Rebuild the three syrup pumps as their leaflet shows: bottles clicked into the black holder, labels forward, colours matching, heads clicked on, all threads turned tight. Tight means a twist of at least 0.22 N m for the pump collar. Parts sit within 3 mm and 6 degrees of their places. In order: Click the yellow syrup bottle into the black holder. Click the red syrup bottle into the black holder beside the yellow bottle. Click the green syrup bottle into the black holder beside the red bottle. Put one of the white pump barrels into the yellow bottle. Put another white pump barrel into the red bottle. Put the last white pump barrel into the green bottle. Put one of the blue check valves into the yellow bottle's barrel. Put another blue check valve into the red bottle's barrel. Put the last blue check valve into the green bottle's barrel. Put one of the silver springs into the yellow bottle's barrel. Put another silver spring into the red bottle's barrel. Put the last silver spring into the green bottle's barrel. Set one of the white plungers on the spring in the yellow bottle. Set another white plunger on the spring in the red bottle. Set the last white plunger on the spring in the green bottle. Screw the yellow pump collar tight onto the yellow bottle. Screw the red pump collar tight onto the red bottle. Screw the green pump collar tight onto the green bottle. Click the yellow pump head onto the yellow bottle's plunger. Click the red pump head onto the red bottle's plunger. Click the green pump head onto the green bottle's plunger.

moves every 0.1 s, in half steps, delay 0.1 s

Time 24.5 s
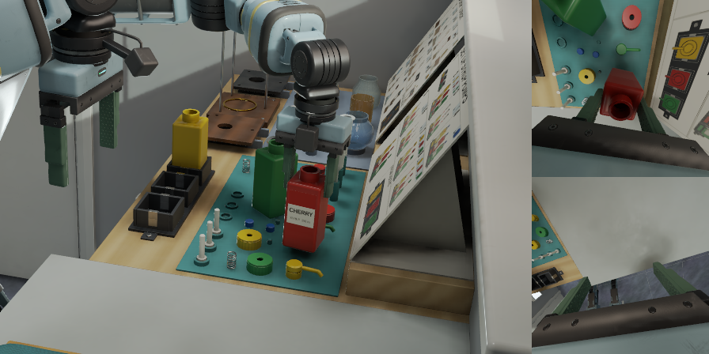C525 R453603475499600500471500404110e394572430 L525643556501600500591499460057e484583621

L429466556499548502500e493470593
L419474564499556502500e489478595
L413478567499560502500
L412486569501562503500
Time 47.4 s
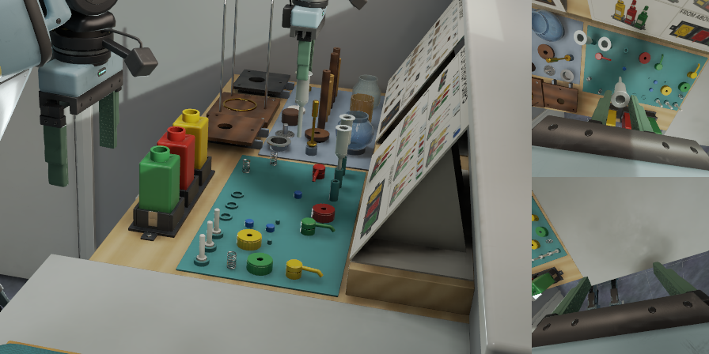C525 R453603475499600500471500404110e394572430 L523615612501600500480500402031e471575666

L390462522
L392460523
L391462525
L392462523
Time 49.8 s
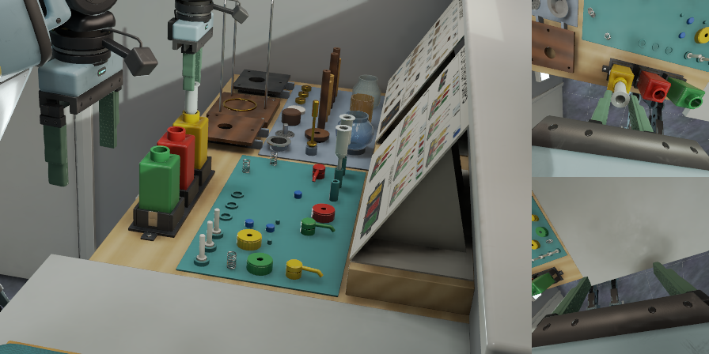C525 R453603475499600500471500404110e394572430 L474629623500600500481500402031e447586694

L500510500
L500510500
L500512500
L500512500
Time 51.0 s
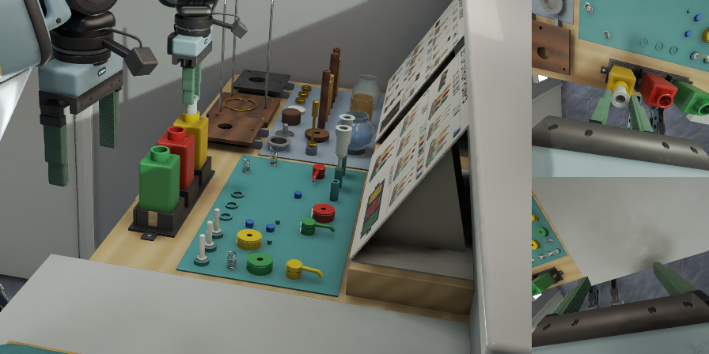C525 R453603475499600500471500404110e394572430 L474636623500600500481500402031e446588695

L500510500
L500510500
L500510500
L500510500
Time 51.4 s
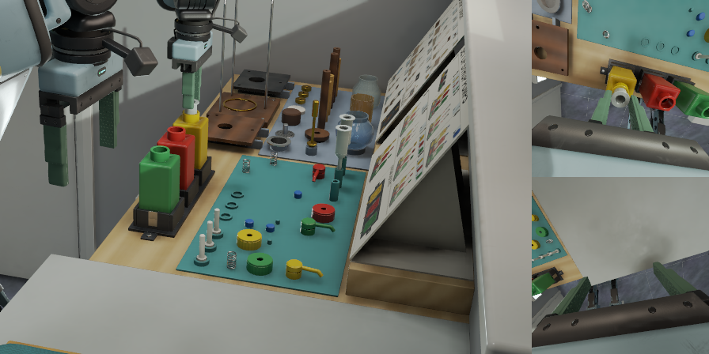C525 R453603475499600500471500404110e394572430 L474639623500600500481500402031e446589695

L500510500
L500510500
L500510500
L500512500
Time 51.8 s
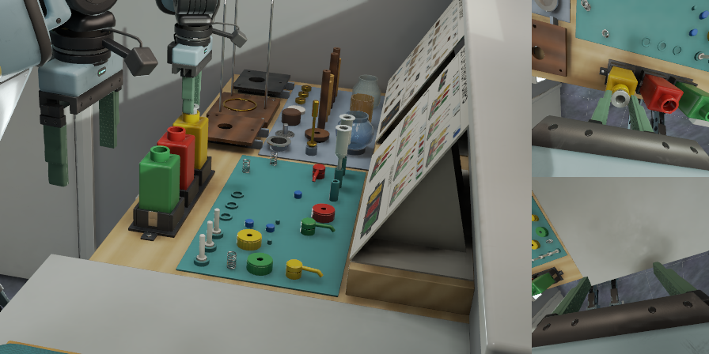C525 R453603475499600500471500404110e394572430 L474641623500600500481500402031e446589695

hold
L500504500
hold
hold
L500500500
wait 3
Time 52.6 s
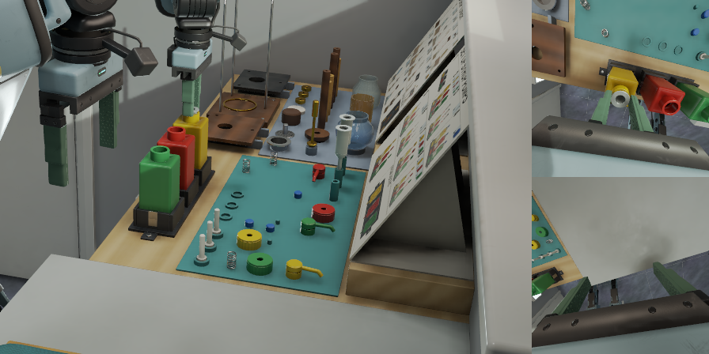C525 R453603475499600500471500404110e394572430 L474642623500600500481500402031e446589695

L500500500500500500511
hold
hold
hold
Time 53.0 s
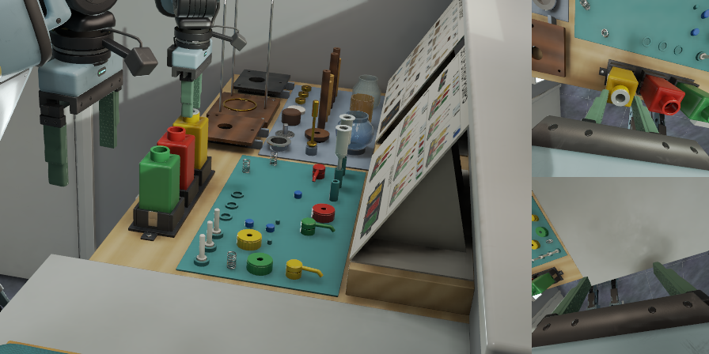C525 R453603475499600500471500404110e394572430 L474642623500600500481500402042e446589695

L500494500
L503482499
L512468500
L531458499
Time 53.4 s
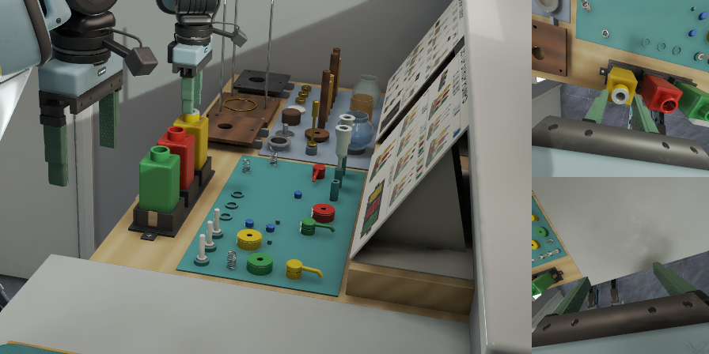C525 R453603475499600500471500404110e394572430 L475639623500600500481500402042e446589695

L558460499500500500504
L591476499
L612494498
L624504497e549488455
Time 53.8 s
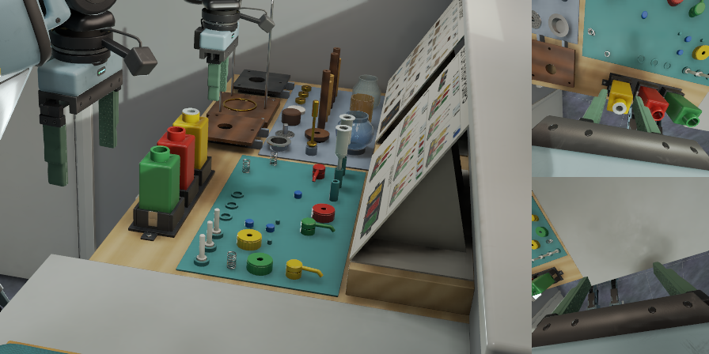C525 R453603475499600500471500404110e394572430 L490632623500600500481500402046e451586691

L630508499e552488449
L630510499e555490444
L627512499e555494437
L627508499e555496428
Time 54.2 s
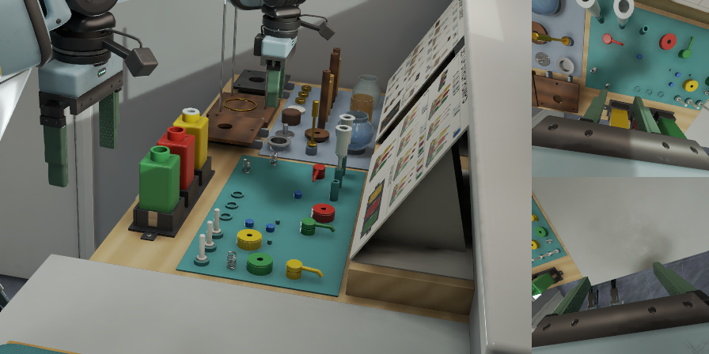C525 R453604475499600500471500404110e394572430 L517634623499600500480499402046e463584680

L623510499e555498421
L609514498
L591518499
L560520500
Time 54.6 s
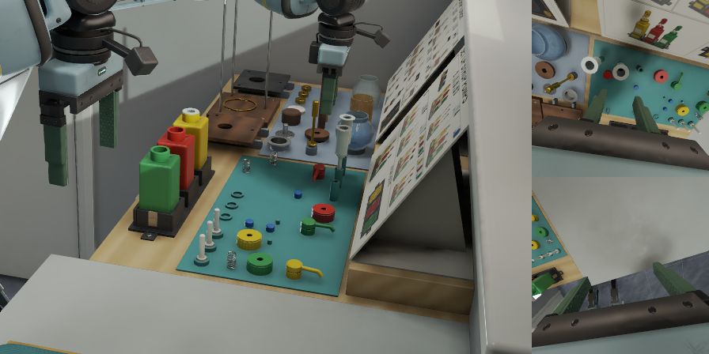C525 R453603475499600500471500404110e394572430 L543637622499600499481499402046e476585660

L534516501
L515508502
hold
L500502500
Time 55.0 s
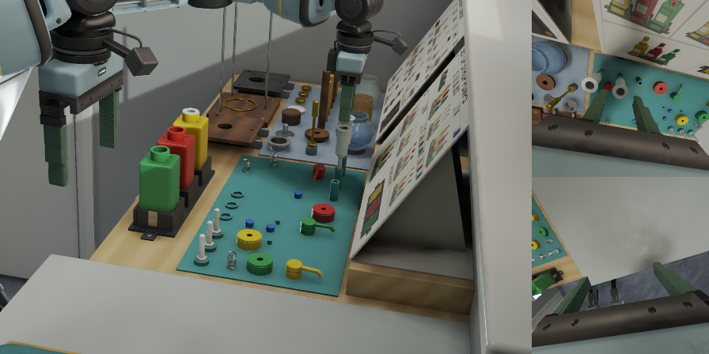C525 R453603475499600500471500404110e394572430 L548639622500600499480499402046e478586656

hold
hold
L500510500
L500520500
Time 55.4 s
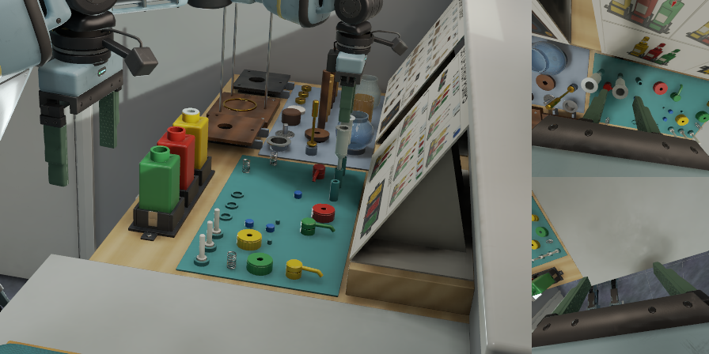C525 R453603475499600500471500404110e394572430 L548639622500600500480500402046e478586656

L500528500
L500526500
L500522500
L500516500500500500475
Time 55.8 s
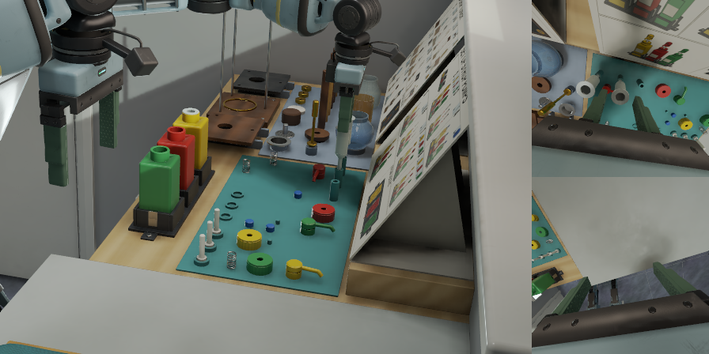C525 R453603475499600500471500404110e394572430 L548645622500600500481500402046e478588656

hold
hold
hold
L500498500
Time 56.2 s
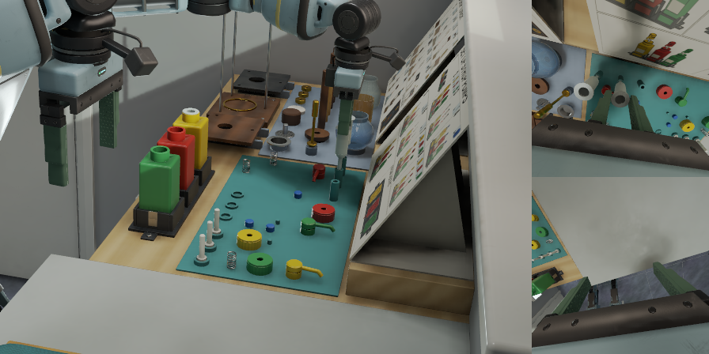C525 R453603475499600500471500404110e394572430 L548646622500600500481500402031e478589656

L500484500
L500466500
L498436499e496466500
L490414497
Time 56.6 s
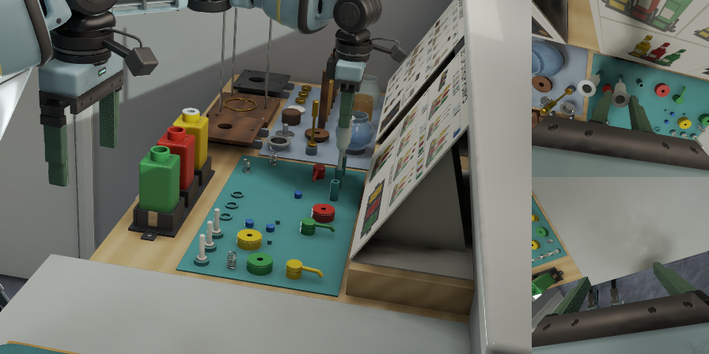C525 R453603475499600500471500404110e394572430 L548641622500600500481500402031e478588656

L471406490
L446416485
L421434477
L400448473e468474551
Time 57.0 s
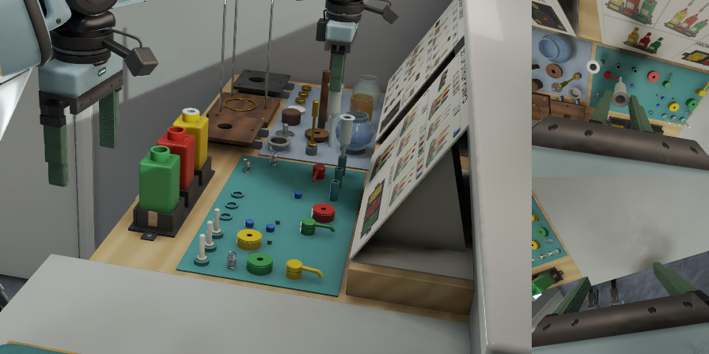C525 R453603475499600500471500404110e394572430 L539622620501600500480500402031e475580660

L389456468
L383458467
L383460467
L384458465
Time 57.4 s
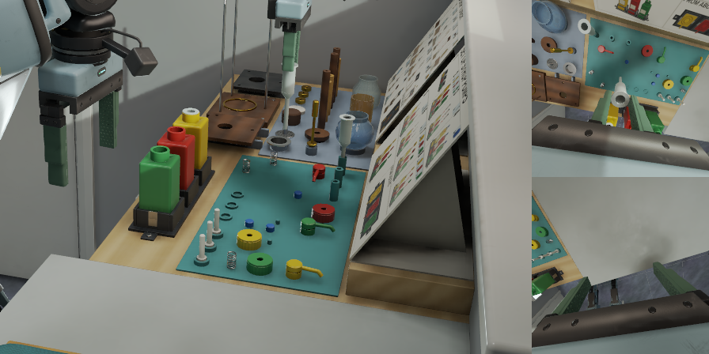C525 R453603475499600500471500404110e394572430 L516612613501600500480500402031e468575670

L385460466e480480519
L384460468e482472511
L383460467
L385464466
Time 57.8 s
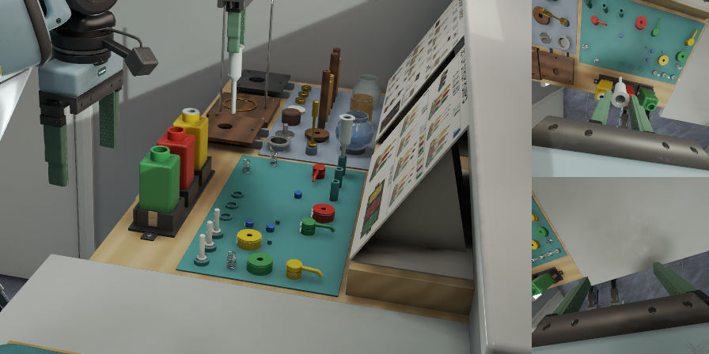C525 R453603475499600500471500404110e394572430 L488602605501600500480500402031e463570675

L400486470
L419514476
L449556484
L473590491e502524508
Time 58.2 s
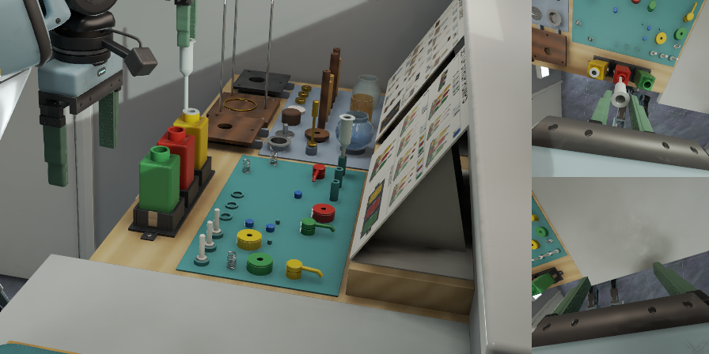C525 R453603475499600500471500404110e394572430 L471602600501600500480500402031e463567674

L490606497
L497600498
L498576499
L500548500
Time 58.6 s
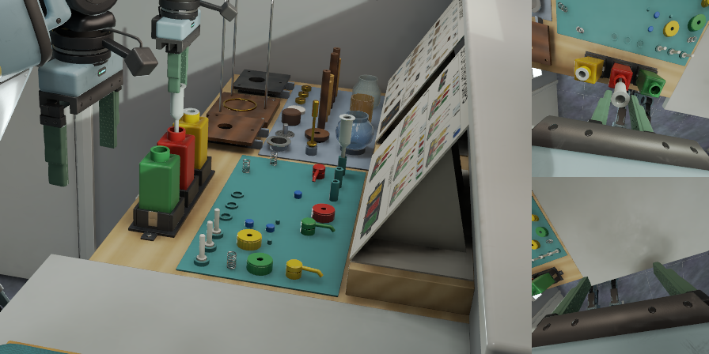C525 R453603475499600500471500404110e394572430 L470625599500600500480500402031e464576676

L500522500
hold
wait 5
L500502500
L500506500
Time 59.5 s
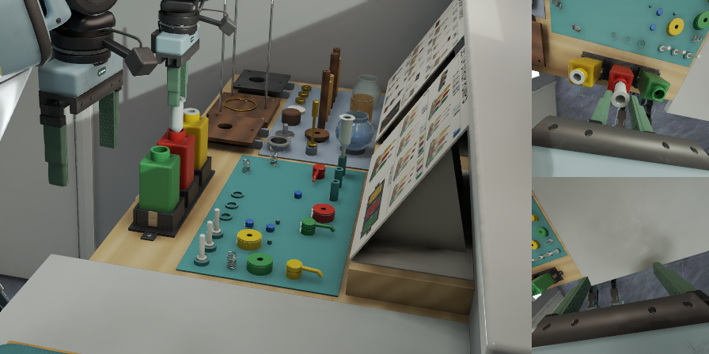C525 R453603475499600500471500404110e394572430 L470628599500600500480500402031e464578677

L499510502
L499510502
L500510500
L500512500
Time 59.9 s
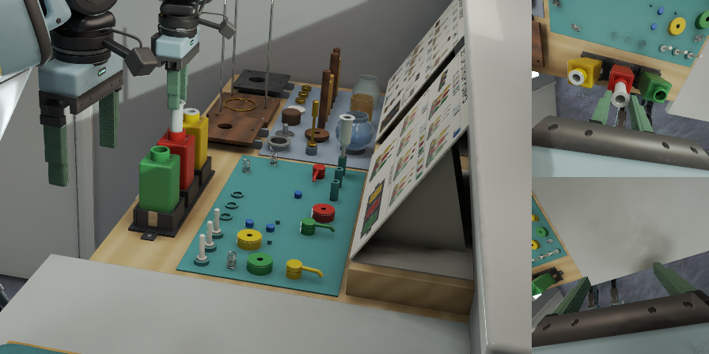C525 R453603475499600500471500404110e394572430 L470630600500600500480500402031e465579677

L500512500
L500512500
L500512500
L500512500
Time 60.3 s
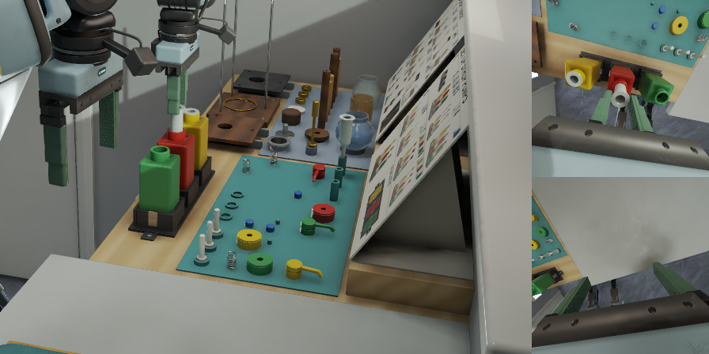C525 R453603475499600500471500404110e394572430 L470633600501600500480500402031e465580677

L500510500
L500510500
L500510500
L500512500
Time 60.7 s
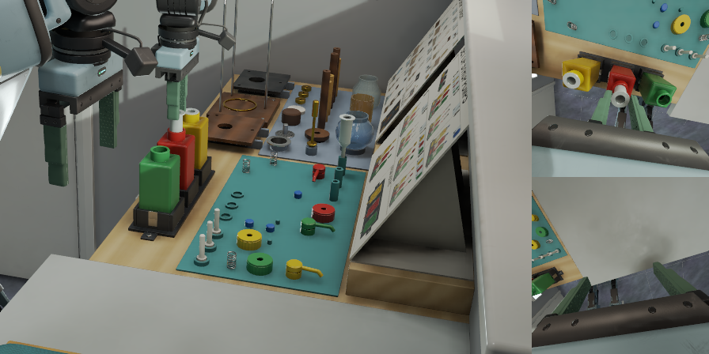C525 R453603475499600500471500404110e394572430 L470635600500600500480500402031e465581677

L500512500
L500512500
L500510500
L500510500
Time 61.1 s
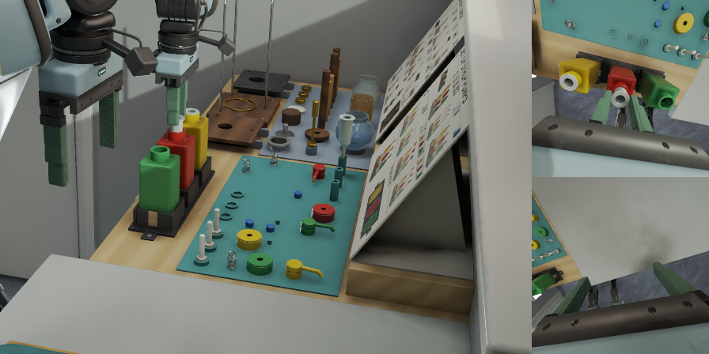C525 R453603475499600500471500404110e394572430 L470638600500600500480500402031e465582677

L500512500
L500512500
L500512500
L500510500e502500501
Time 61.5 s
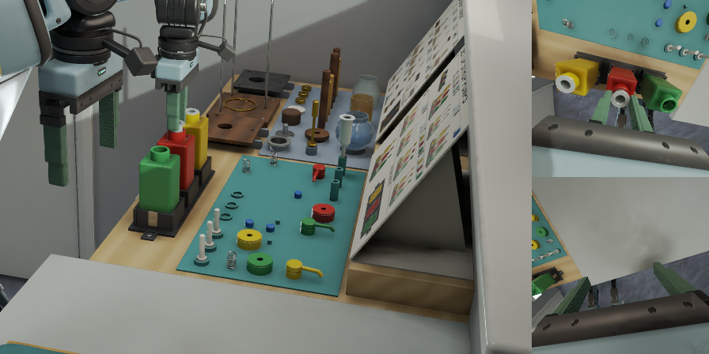C525 R453603475499600500471500404110e394572430 L470640600500600500481500402031e465583677

L500508500e502498501
Le500498500
hold
hold
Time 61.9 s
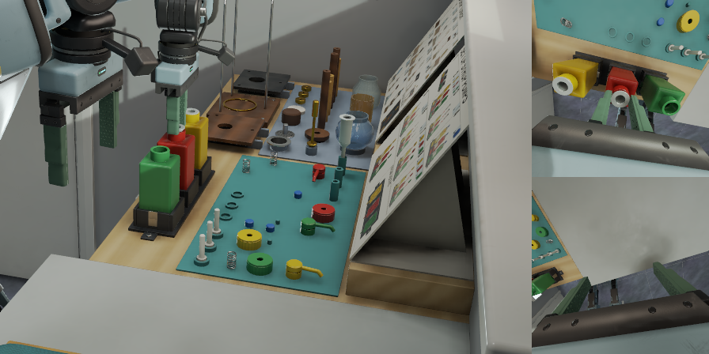C525 R453603475499600500471500404110e394572430 L470642600500600500481500402031e466583677

L500500500500500500511
hold
hold
hold
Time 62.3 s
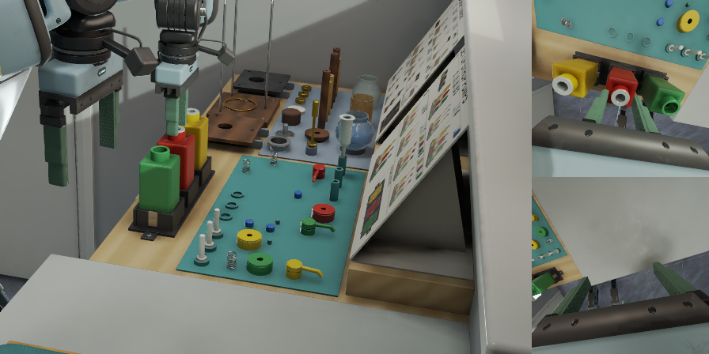C525 R453603475499600500471500404110e394572430 L470642600501600500480500402042e466583677

L500494500
L502480501
L511468504
L527460513
L551464524500500500504
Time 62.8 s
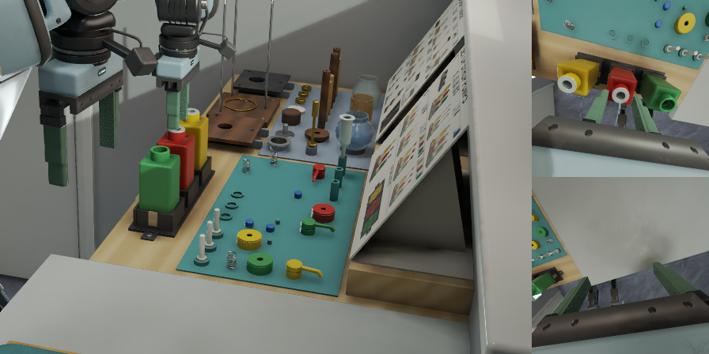C525 R453603475499600500471500404110e394572430 L471638600501600500480500402042e465582677

L575478534
L593494542
L600502546e492506509
L605504546e500504500
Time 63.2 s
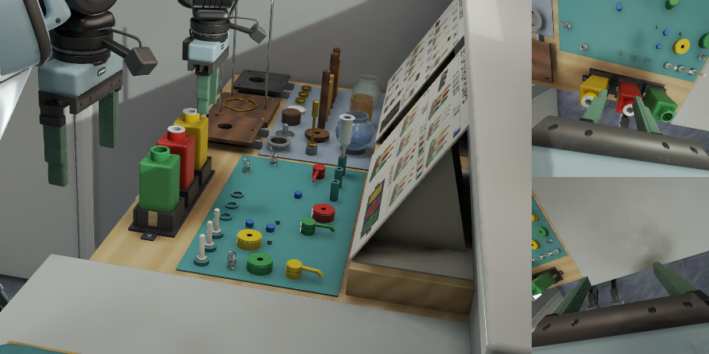C525 R453603475499600500471500404110e394572430 L485633607500600500480500402046e462582681

L605504546e506504494
L605506546e511504488
L607506547e514500483
L607506547e520500477
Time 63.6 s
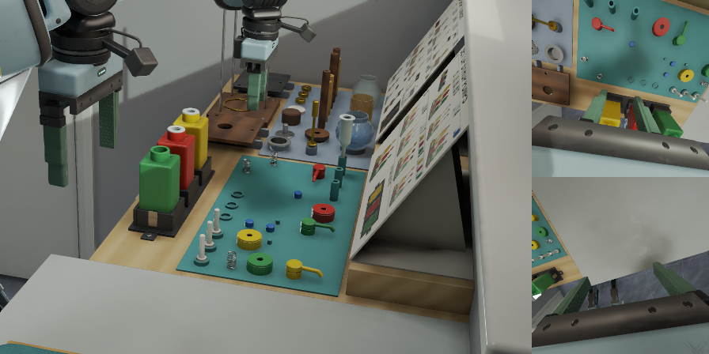C525 R453603475499600500471500404110e394572430 L511633619499600499480499402046e464583679

L605506546e524498470
L605506546
L605506546
L600508543
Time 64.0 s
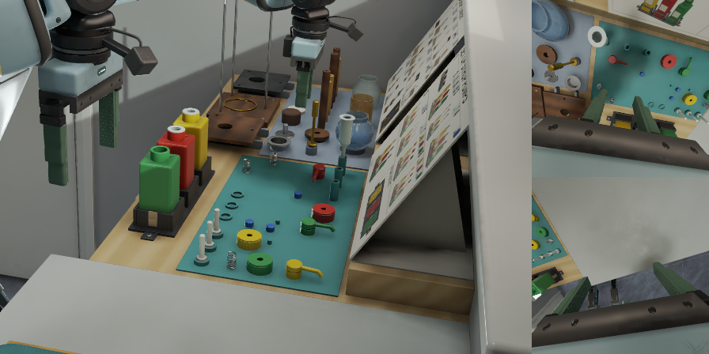C525 R453603475499600500471500404110e394572430 L533635629499600499480499402046e470583671

L587514536
L566516526
L539516516
L519512507
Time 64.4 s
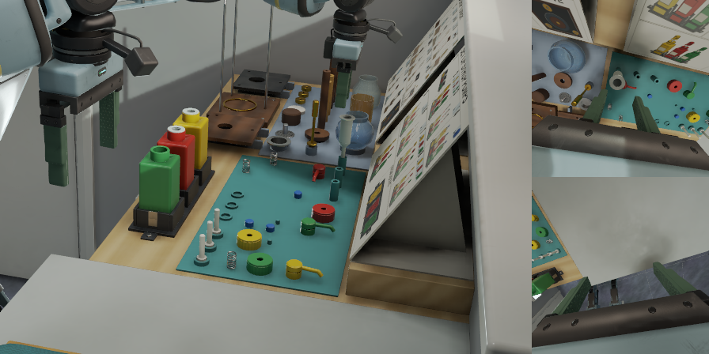C525 R453603475499600500471500404110e394572430 L549637636499600499480499402046e476586660

L508506502
hold
hold
L500510500
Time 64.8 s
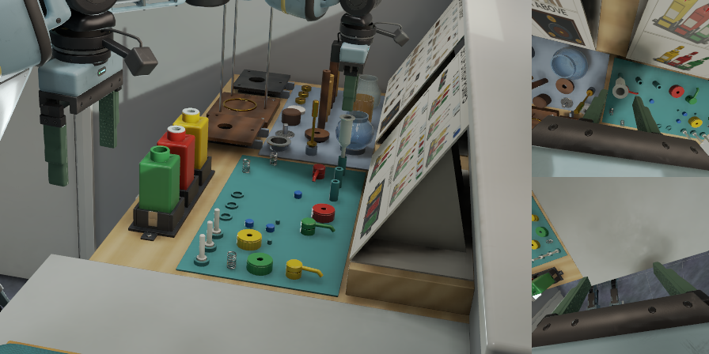C525 R453603475499600500471500404110e394572430 L550639637500600499480499402046e477586659

L500520500
L500528500
L501528498
L501522498
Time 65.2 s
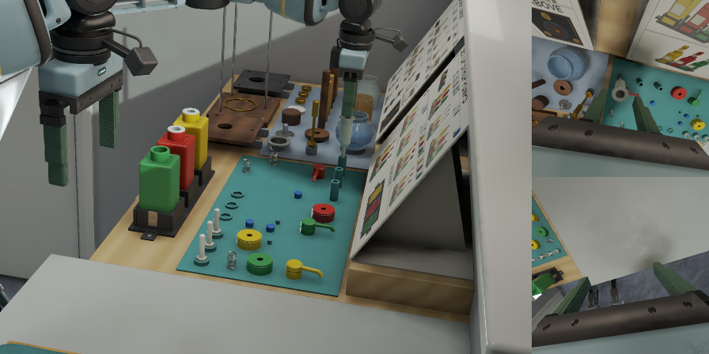C525 R453603475499600500471500404110e394572430 L551642637500600500480500402046e477588660

L500516500500500500475
L500508500
hold
hold
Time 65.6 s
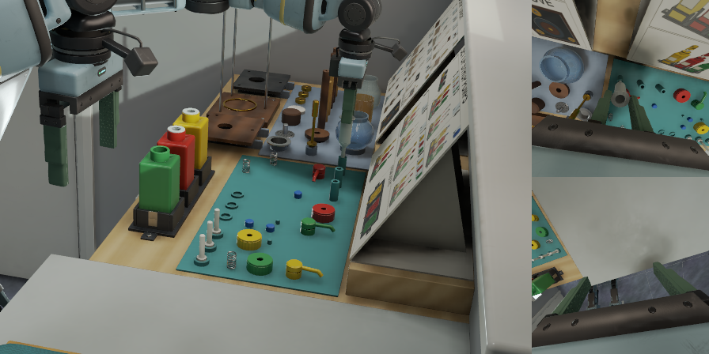C525 R453603475499600500471500404110e394572430 L551646637500600500480500402031e477589660

L500498500
L500484500
L500466500
L498438499e497464498
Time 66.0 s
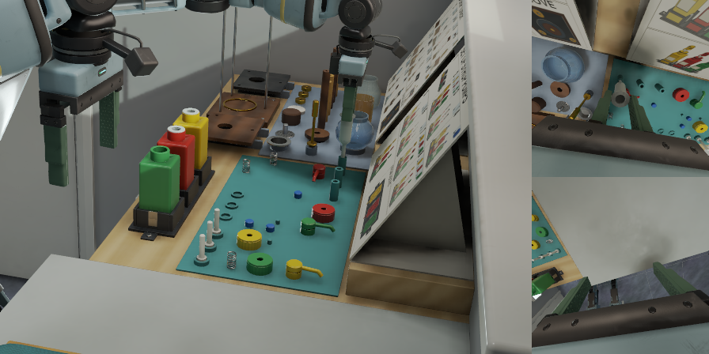C525 R453603475499600500471500404110e394572430 L551642637500600499480499402031e477588660

L493416496
L479410484
L460420470
L437438457
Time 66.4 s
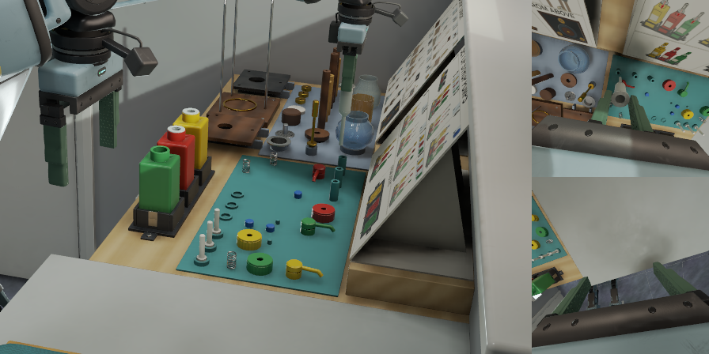C525 R453603475499600500471500404110e394572430 L547627634500600500480500402031e475581660

L419456444
L407466437
L403468432e477480528
L402468430
